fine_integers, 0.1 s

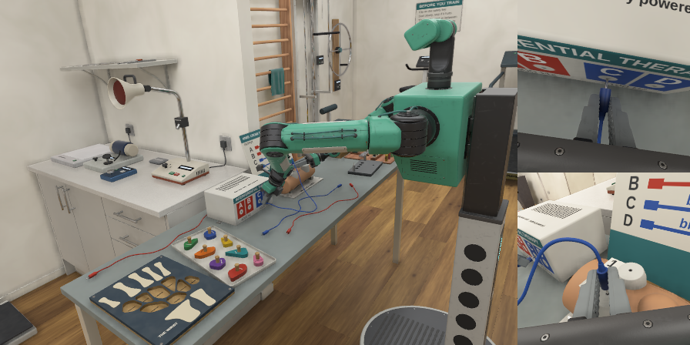R 736 -137 140, 68 68 -26, 71 -71 1, 11. L 714 151 60, 51 0 -86, -1 -100 0, 12. Base. Camera -245 1338 747, 60 -72 -34, -79 -61 -8
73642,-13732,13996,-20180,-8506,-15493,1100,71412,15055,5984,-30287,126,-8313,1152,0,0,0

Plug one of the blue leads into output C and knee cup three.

73561,-13730,13435,-20238,-8582,-15474,19,71975,15076,6031,-30265,122,-8382,0,17,0,0
